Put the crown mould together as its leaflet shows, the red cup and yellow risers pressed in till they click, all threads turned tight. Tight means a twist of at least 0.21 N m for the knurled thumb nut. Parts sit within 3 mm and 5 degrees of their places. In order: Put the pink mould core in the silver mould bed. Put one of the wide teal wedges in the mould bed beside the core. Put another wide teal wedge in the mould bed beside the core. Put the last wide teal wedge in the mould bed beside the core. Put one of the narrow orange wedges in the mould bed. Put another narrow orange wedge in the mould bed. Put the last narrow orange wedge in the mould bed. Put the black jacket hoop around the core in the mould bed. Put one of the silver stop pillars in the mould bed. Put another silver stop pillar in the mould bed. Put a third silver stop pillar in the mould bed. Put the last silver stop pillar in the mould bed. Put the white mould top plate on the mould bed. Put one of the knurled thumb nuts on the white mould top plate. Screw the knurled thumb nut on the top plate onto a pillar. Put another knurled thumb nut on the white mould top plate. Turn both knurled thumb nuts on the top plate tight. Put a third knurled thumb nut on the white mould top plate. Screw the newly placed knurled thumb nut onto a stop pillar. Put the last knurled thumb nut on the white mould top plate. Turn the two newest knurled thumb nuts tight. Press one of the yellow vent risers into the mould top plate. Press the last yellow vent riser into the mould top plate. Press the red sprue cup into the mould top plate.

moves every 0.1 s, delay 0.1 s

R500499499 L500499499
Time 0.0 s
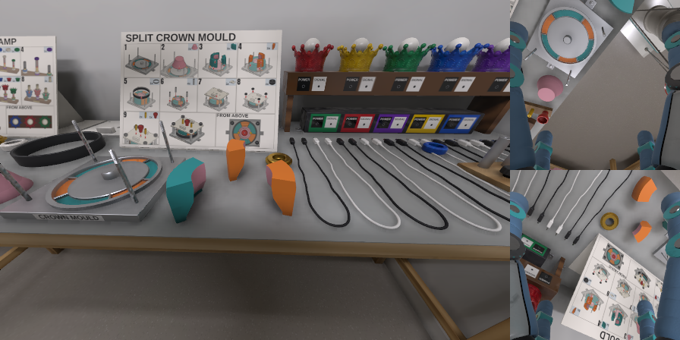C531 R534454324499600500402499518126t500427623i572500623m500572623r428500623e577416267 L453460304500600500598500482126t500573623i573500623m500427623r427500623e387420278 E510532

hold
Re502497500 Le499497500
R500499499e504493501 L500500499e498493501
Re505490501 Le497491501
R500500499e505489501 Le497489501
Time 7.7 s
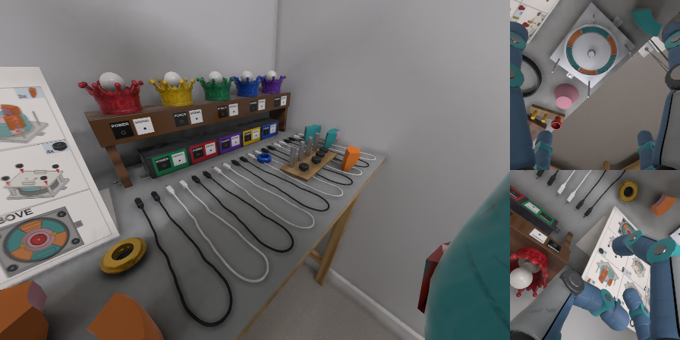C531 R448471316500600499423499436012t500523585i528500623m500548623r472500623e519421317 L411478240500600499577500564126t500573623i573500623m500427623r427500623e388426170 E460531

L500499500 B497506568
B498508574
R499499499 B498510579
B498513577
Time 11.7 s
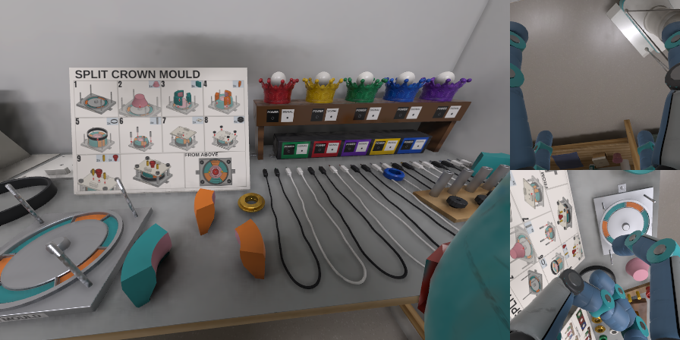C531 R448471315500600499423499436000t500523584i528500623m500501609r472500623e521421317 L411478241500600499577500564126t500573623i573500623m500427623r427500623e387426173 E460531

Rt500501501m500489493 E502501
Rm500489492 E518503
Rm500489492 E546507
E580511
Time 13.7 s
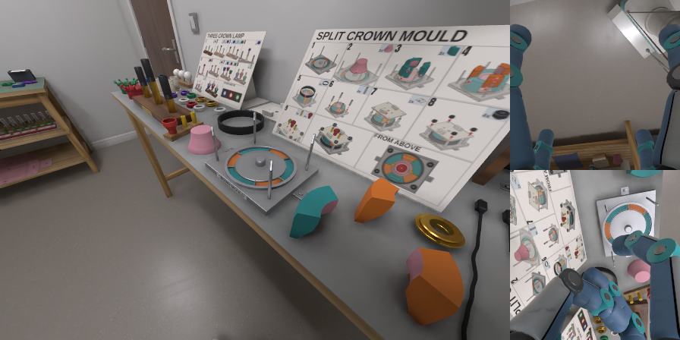C538 R542469323499600500402499519000t500522583i528500623m500496606r472500623e590418265 L456478312500600499598500480117t500565624i565500624m500435624r435500624e389425288 E511538

R542505472500492500500 L508530537501502500500t500493500i489500500m500511500r511500500
R541506468500490500500 L507533537501502500500t500495500i489500500m500511500r511500500e517514520
R540508466499486500500 L506535536t500495500i489500500m500511500r511500500
R540509466499483500500 L507536535501502500500t500495500i491500500m500509500r509500500
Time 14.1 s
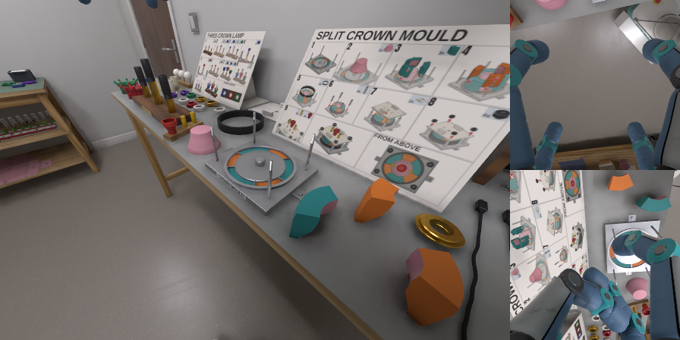C538 R560472311499600500400499506000t500522583i528500623m500496606r472500623e609418252 L459493329499600499597500478095t500556624i552500623m500448624r448500623e397432297 E511538

R539509465500482500500 L507537535t500493500i496500500m500504500r504500500
R538508465500481500500 L506537534501501499500t500492500i497500500m500503500r503500500
R537509464499480500500 L506538532501502499500t500499500i494500499m500506499r506500499
R537510464499480500500m500490492 L506539530t500487499i474500495m500526495r526500495
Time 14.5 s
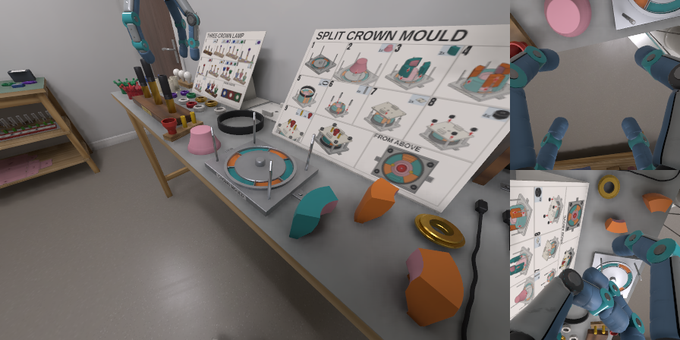C538 R578477296499600500403499478000t500522583i528500623m500496606r472500623e625424236 L462510345500600500597500476081t500548624i546500623m500454623r454500623e405443305 E511538

R537510464500480500500 L505542527501502500500t500497500i499500500m500501500r501500500
R536511463500480500500 L504544523t500495499i497500500m500503500r503500500e521526512
R535511463499480499500 L503544516501501500500t500503500i512500502m500488502r488500502
R536511463499480499500 L502543510
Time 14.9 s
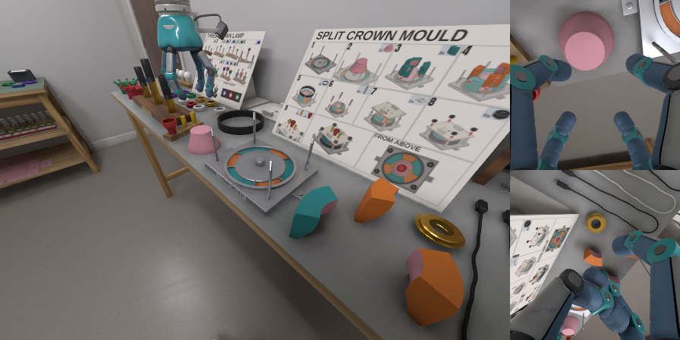C538 R594482280499600500414499449000t500522583i528500623m500496606r472500623e636432217 L464529356500600500596500473066t500543623i537500623m500463623r463500623e414455311 E511538

R536511463500480500500 L500534505
R535511463500480500500 L500522501500501500500
R535511462500479500500 L500510499
R534512463500479500500 L500502499
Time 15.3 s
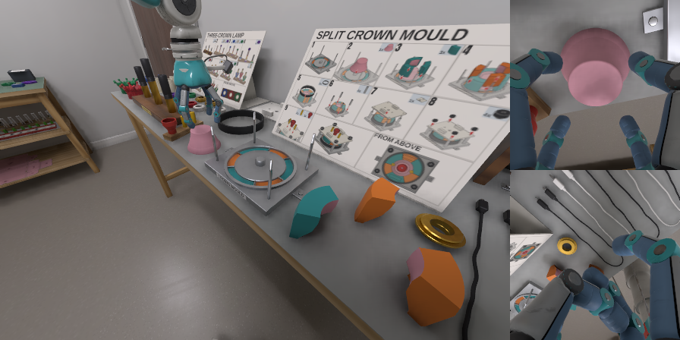C538 R611487264500600500433499426000t500522583i528500623m500496606r472500623e639442195 L465542359500600500596500472075t500545623i544500624m500456624r456500624e417462312 E511538

R534512462499480500500e495523453
R534512463499480499500e492524456
R534513463500479500500e488523457
R534513462500480500500e485523459
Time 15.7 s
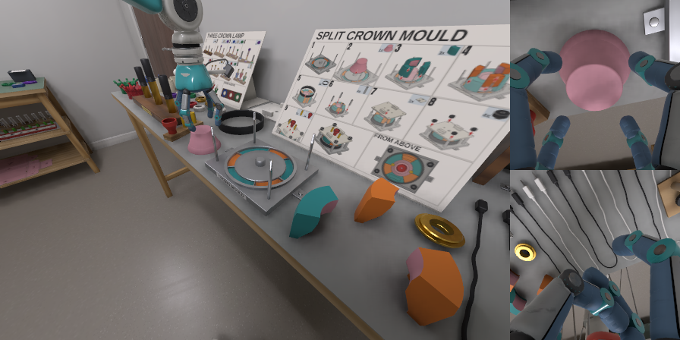C538 R626493248500600499459499409000t500522583i528500623m500496606r472500623e635452174 L465543359500600500596500472075t500545623i544500624m500456624r456500624e417462312 E511538

R534512461500480500500e482517463
R534513462500479500500e479504466
R534513462500479499500e478497470
R533513462500480499500e478495473
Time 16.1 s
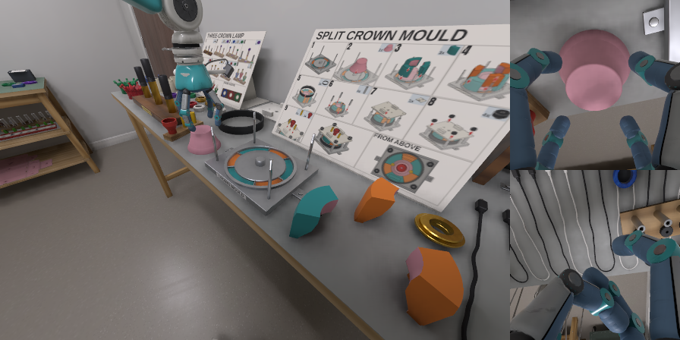C538 R641500231499600500488500401000t500522583i528500623m500496606r472500623e626456159 L465543359500600500596500472075t500545623i544500624m500456624r456500624e417462312 E511538

R533513462500480500500e481496479
R532513462500479500500e482491483
R528512466500481500500e483472491
R524510470500484500500e486460500
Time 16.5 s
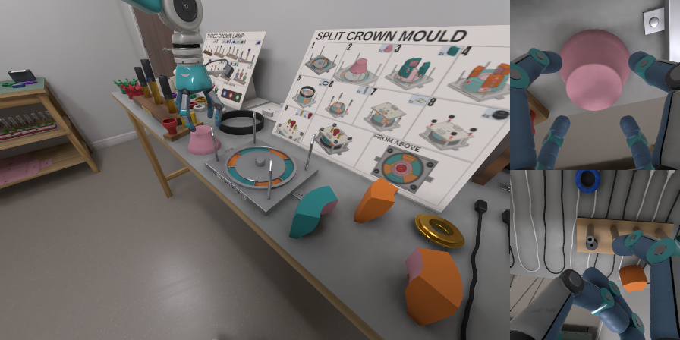C538 R656506215499600500518500402000t500522583i528500623m500496606r472500623e618449152 L465543359500600500596500472075t500545623i544500624m500456624r456500624e417462312 E511538

R523510471500485499500e489464504
R527513466500482499500e494481503
R530515461500480500500e499498500
R530517460500480500500e503500503
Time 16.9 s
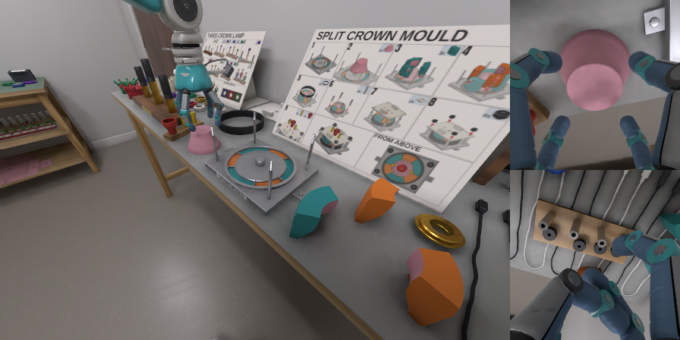C538 R668512200500600500542500409000t500522583i528500623m500496606r472500623e615440153 L465543359500600500596500472075t500545623i544500624m500456624r456500624e417462312 E511538

R529518461500480500500e506494509
R527518461500481500500e510494513
R526520460500483500500e513497515
R524524460500486500500e516502516
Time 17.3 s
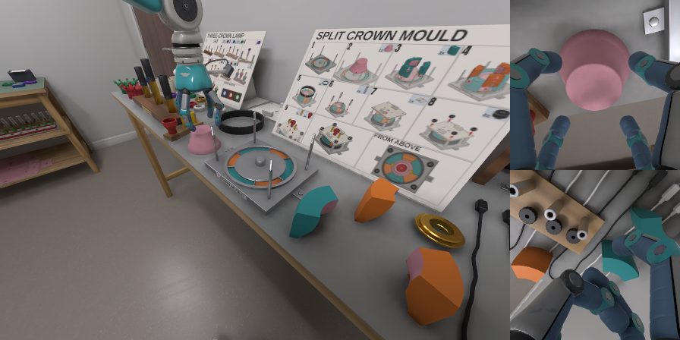C538 R680520183500600500566500425000t500522583i528500623m500496606r472500623e619438158 L465543359500600500596500472075t500545623i544500624m500456624r456500624e417462312 E511538

R521528462500488500500e517511513
R514532466500491500500
R507532473500495500500
R501527483500497500500
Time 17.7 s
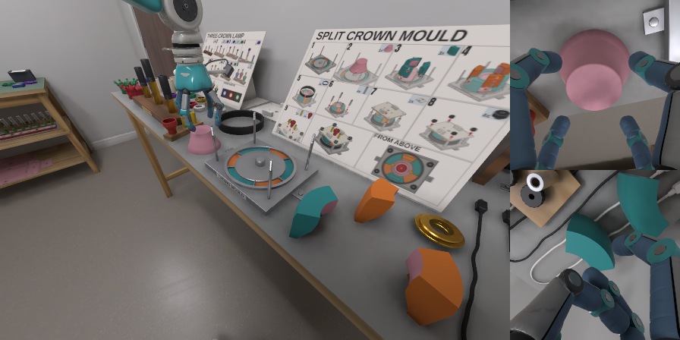C538 R688534168500600501577501436000t500522582i528500623m500496606r472500623e626445162 L465543359500600500596500472075t500545623i544500624m500456624r456500624e417462312 E511538

R498519491
R498509496
hold
hold
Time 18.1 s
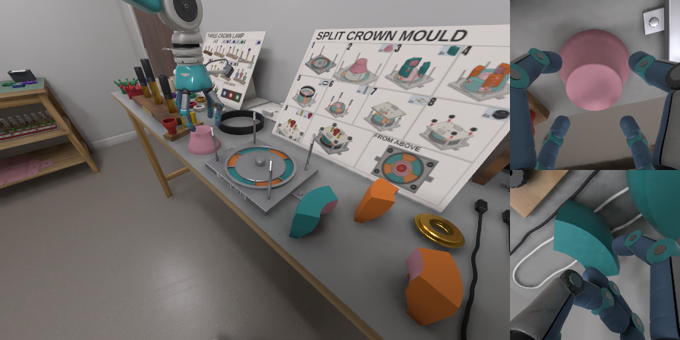C538 R688541164500600500578500438000t500522583i528500623m500496606r472500623e627448162 L465543359500600500596500472075t500545623i544500624m500456624r456500624e417462312 E511538

hold
hold
hold
L500498499
hold
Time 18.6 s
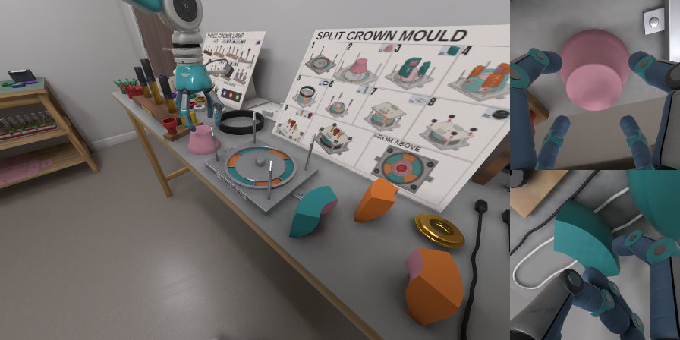C538 R688541164500600500578500438000t500522582i528500623m500496606r472500623e627448162 L465543358500600500596500472075t500545623i544500624m500456624r456500624e417462312 E511538

hold
hold
L497506499
L494513499499500500500
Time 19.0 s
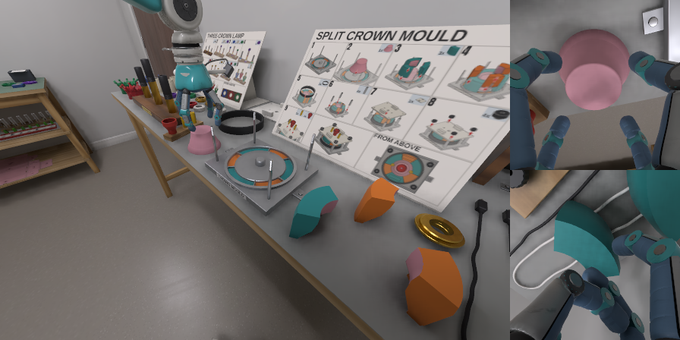C538 R688541164500600500578500438000t500522583i528500623m500496606r472500623e627448162 L464544358500600500596500472075t500545623i544500624m500456624r456500624e416462312 E511538

L495517499
L499515500
R500499500 L501509499
hold
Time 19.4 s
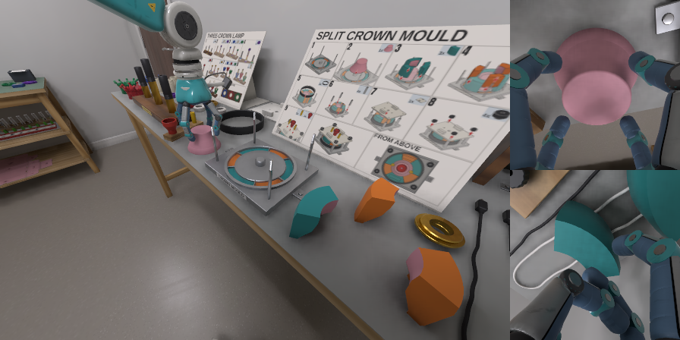C538 R688541164500600500578500437000t500522582i528500623m500496606r472500623e627448162 L463550358500600499596500472075t500545623i544500624m500456624r456500624e417467312 E511538

hold
hold
Lt500496500i496500500m500504500r504500500
Lt500495500i495500500m500505500r505500500
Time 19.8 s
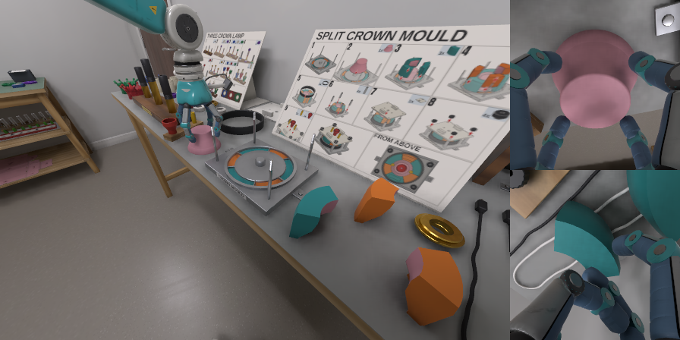C538 R688541164500600500578500437000t500522583i528500623m500496606r472500623e627448162 L463550358500600499596500472074t500544623i544500624m500456624r456500624e417467312 E511538

Lt500495500
Lt500495500i495500500m500505500r505500500
Lt500495500i494500500m500506500r506500500
Lt500495500i494500500m500506500r506500500
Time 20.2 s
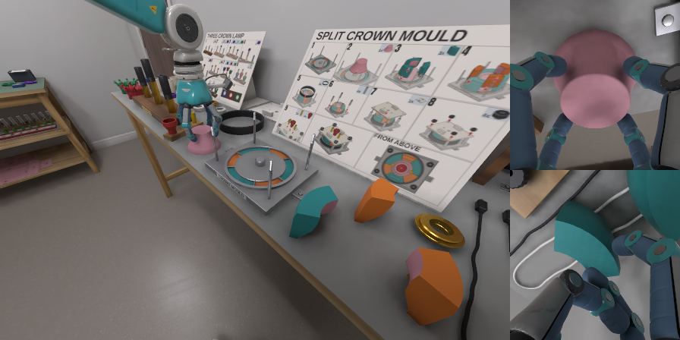C538 R688541164500600500578500438000t500522582i528500623m500496606r472500623e627448162 L463550358500600499596500472062t500538623i538500624m500462624r462500624e417467312 E511538

Lt500495500i494500500m500506500r506500500
Lt500494499i491500498m500509498r509500498
Lt500481493i472500489m500528489r528500489
Lt500470486i458500477m500542477r543500477
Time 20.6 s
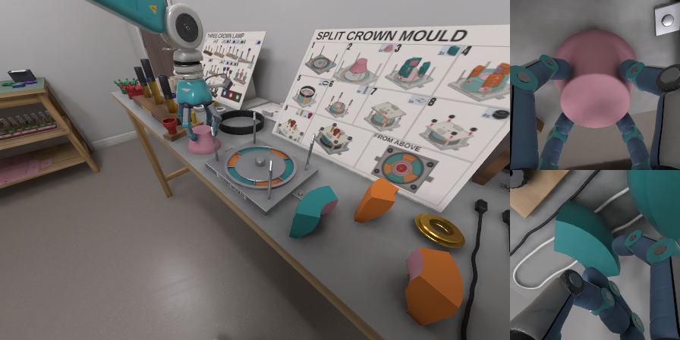C538 R688541164500600500578500438000t500522582i528500623m500496606r472500623e627448162 L463550358500600499596500472056t500535623i535500623m500465623r465500623e417467312 E511538

Lt500466483i455500472m500546472r546500472
hold
Lt500468484
hold
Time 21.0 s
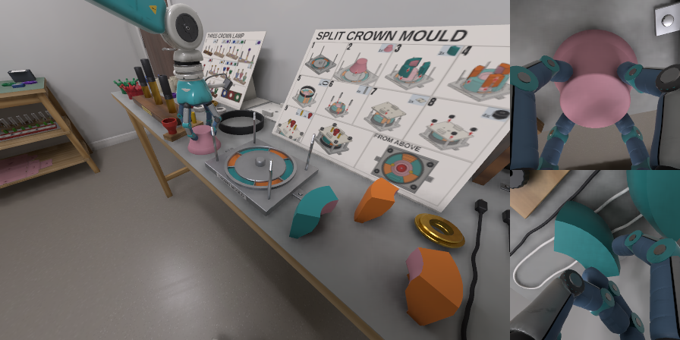C538 R688541164500600500578500438000t500522582i528500623m500496606r472500623e627448162 L463550358500600499596500472054t500533623i533500623m500466623r466500623e417467312 E511538

hold
hold
hold
hold
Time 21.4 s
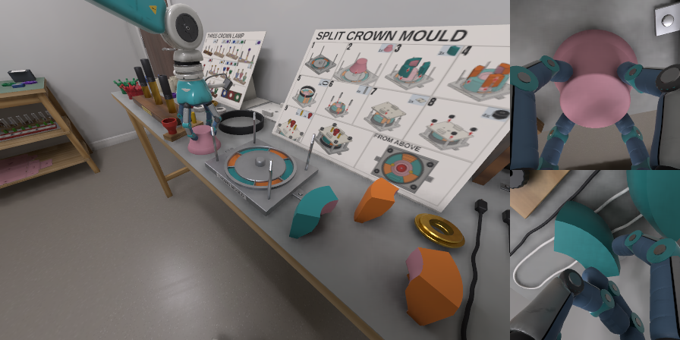C538 R688541164500600500578500438000t500522582i528500623m500496606r472500623e627448162 L463550358500600499596500472054t500533622i533500623m500466623r466500623e417467312 E511538

L499498500
L500490500
L501479499
L503466497
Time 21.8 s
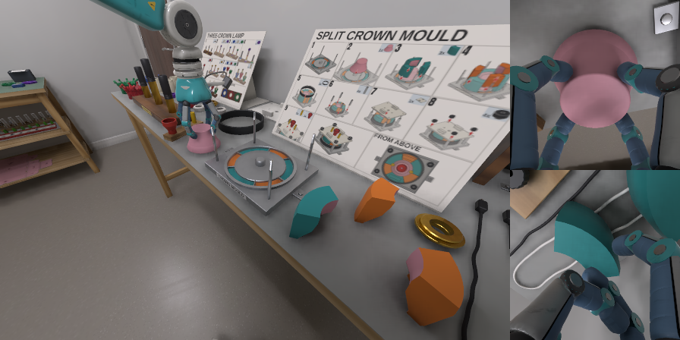C538 R688541164500600500578500438000t500522582i528500623m500496606r472500623e627448162 L463546358500600499596500472054t500533622i533500623m500466623r466500623e416464312 E511538

L506457495
L513454491
L521457485
L528463480
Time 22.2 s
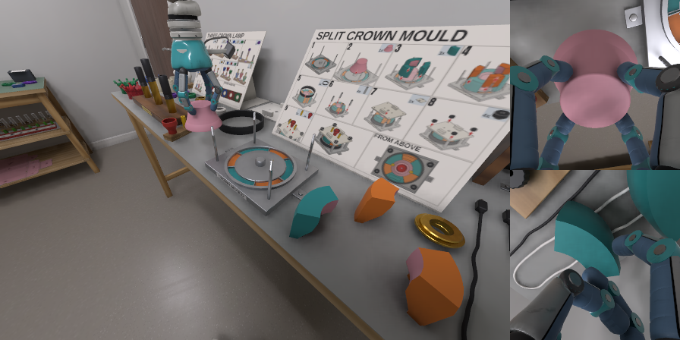C538 R688541164500600500578500437000t500522582i528500623m500496606r472500623e627448162 L469528354500600499596500472054t500533622i533500623m500466623r466500623e416454311 E511538

L533470477
L537478474e520483499
L540485472
L541493472
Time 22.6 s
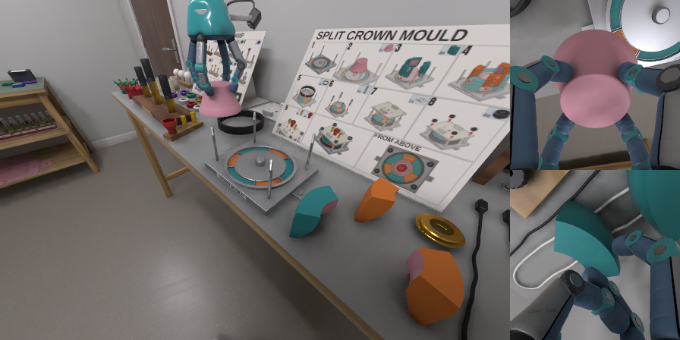C538 R688541164500600500578500438000t500522582i528500623m500496606r472500623e627448162 L485519343500600499596500472054t500533622i533500623m500466623r466500623e424446310 E511538

L540501472
L535515475
L528528480
L518537487
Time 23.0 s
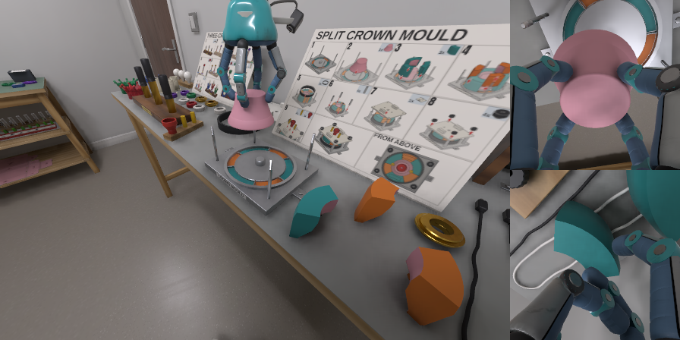C538 R688541164500600500578500438000t500522582i528500623m500496606r472500623e627448162 L500525333499600499596500472054t500533622i533500623m500466623r466500623e435449311 E511538

L510538493
L504530497
L501521498
L500510499
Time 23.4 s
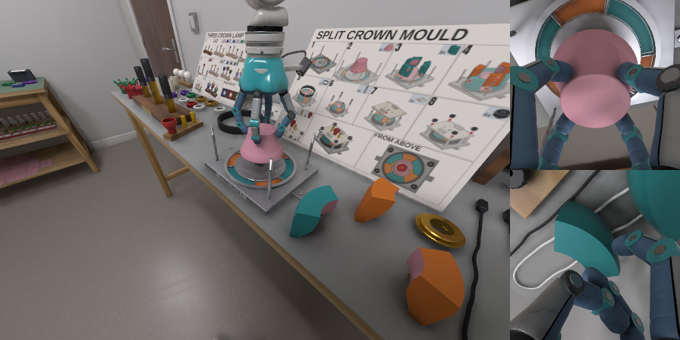C538 R688541164500600500578500438000t500522582i528500623m500496606r472500623e627448162 L503539331500600499596500472054t500533622i533500623m500466623r466500623e440458312 E511538

hold
hold
hold
R497504502t500501501m500494495 L498498499t500472487i461499478m499540478r540499478
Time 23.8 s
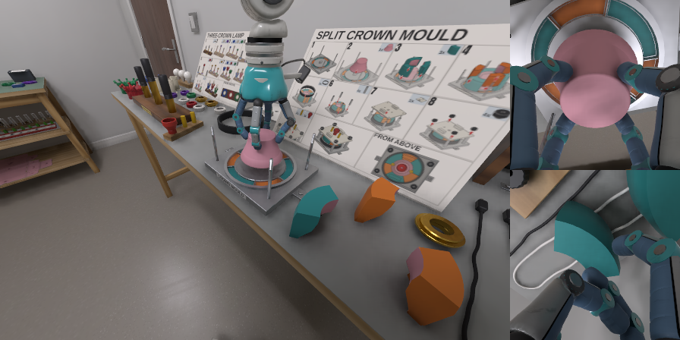C538 R688541164500600500578500437000t500522582i528500623m500496606r472500623e627448162 L503540331500600499596500472054t500533622i533500623m500466623r466500623e440458312 E511538

R495508504t500501502 L497499498500500499500t500475490i464499482m499537482r537499482
R497507504t500501503m500494496e492518484 L498500498t500477491i467499484m499534484r534499484
R499510502e483541470 L499501499t500479492i469499486m499531486r532499486
R499511498t500501501e487535479 L500502499t500480492i470499487m499530487r530499487
